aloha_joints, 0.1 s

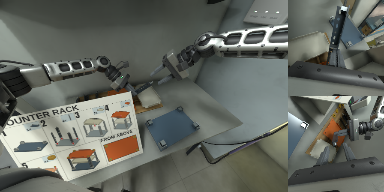R joints 111 22 -116 84 -31 42 34, 495 48 267, 0 71 -71, 0 71 71, 44. L joints 80 53 -91 87 127 -60 -72, 489 161 160, 0 -71 -71, -100 0 0, 1. Torso joints 475. Base. Camera 120 19 512, 70 17 -69, 23 -97 0
[1.400, 0.930, -1.588, 1.511, 2.221, -1.046, -1.248, 0.01, 1.934, 0.384, -2.026, 1.466, -0.538, 0.738, 0.591, 0.40, 0.475, 0.000, 0.000, 0.000]

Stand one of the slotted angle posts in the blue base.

[1.401, 0.931, -1.588, 1.511, 2.221, -1.045, -1.247, 0.00, 1.930, 0.376, -2.026, 1.463, -0.540, 0.733, 0.591, 0.40, 0.475, 0.000, 0.000, 0.000]
